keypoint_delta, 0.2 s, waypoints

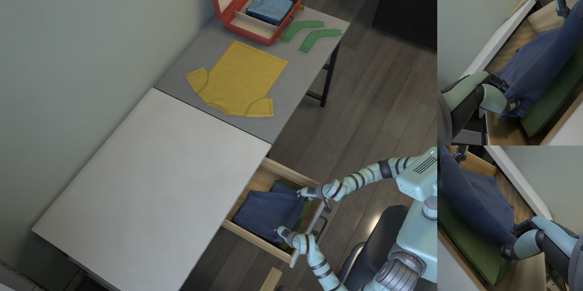R 268 1877 833, -14 99 6, -92 -15 37, 4, tips 14 33 103, 20 49 105, 3 51 106. L 160 1876 665, -10 99 10, 74 14 -66, 3, tips 17 -34 103, 18 -51 106, 4 -48 105. Base. Camera 1955, -5 86 51, 100 6 0

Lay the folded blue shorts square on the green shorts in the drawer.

R501506499499499501507500498t502528485i497480490m500487493 L502505499498500503504502497t501473486i499523489m500510495 B500500500
